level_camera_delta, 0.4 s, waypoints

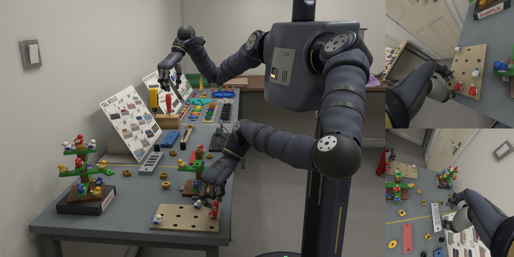R -90 242 1279, 0 100 0, -70 0 -71, 38, tips 15 20 124, 24 73 125, 6 73 126, -10 41 66, -21 39 60. L 44 501 853, 0 100 0, 84 0 54, 27, tips 14 -26 124, 24 -68 126, 6 -68 126, -10 -40 66, -22 -38 59. Base. Camera 1374, -1 31 95, 100 3 0

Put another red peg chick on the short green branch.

R500500500500500500501t500499500i500501500m500500500r500500500l500500500 L499545502500497500499t500500500i500500500m500500500r500500500l501500499 B500500500
